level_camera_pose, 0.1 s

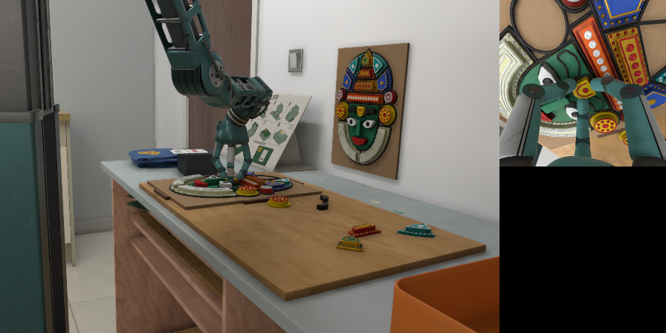R -44 253 1202, -1 100 1, 87 1 -50, 25, tips 0 -20 152, 18 11 152, -18 11 152. Base. Camera 302, 1 18 98, 100 -3 0
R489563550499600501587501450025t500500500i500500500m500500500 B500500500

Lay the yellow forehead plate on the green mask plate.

Rt500499500i501500500m499500500
